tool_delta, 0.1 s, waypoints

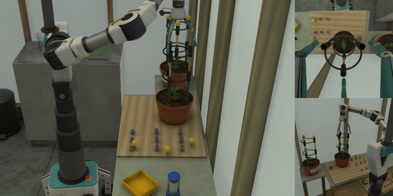R 155 807 1840, 0 100 -1, 52 1 85, 175, tips 0 -96 200, 81 48 200, -83 48 200. Base. Camera 2074, 0 52 85, 100 0 0

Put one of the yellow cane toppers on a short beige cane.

R500500495500500500499t500499500i502501500m500500500 B500500500
